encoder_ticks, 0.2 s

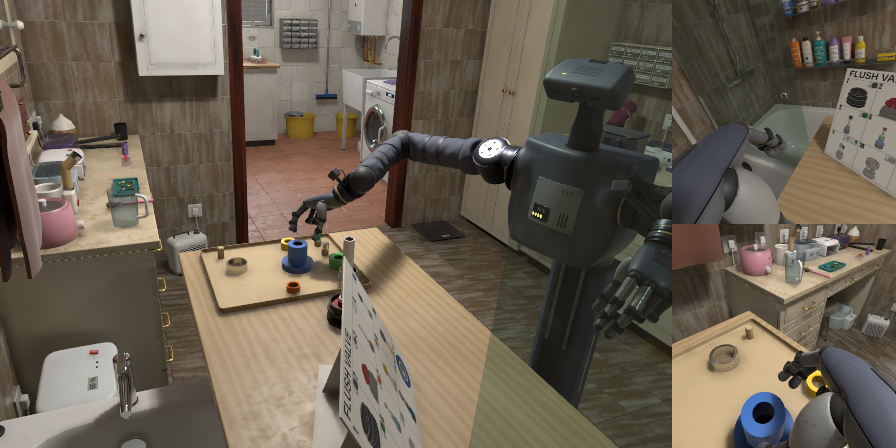R joints 47 83 -55 115 35 -74 129, 532 -489 109, 53 11 -84, 21 -98 0, 68, tips 15 6 124, 24 88 125, 6 88 125, -10 40 66, -21 39 60. L joints 87 80 -63 124 60 -74 82, 529 341 293, 40 -26 -88, -83 -51 -23, 92, tips 15 7 124, 23 -100 126, 6 -100 125, -10 -40 66, -21 -40 60. Torso joints 670. Base. Camera 1275 635 727, -55 -73 -40, -81 59 4
2587,2997,1425,3358,2449,1206,3510,68,15,6,124,24,88,125,6,88,125,-10,40,66,-21,39,60,3036,2963,1328,3462,2732,1211,2980,92,15,7,124,23,-100,126,6,-100,125,-10,-40,66,-21,-40,60,670,0,0,2048

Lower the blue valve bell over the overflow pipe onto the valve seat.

2585,2995,1424,3356,2447,1205,3515,67,15,6,124,24,88,125,6,88,125,-10,40,65,-21,39,60,3036,2963,1328,3463,2732,1211,2981,92,15,7,124,23,-101,126,6,-100,125,-10,-40,66,-21,-40,59,670,0,0,2048
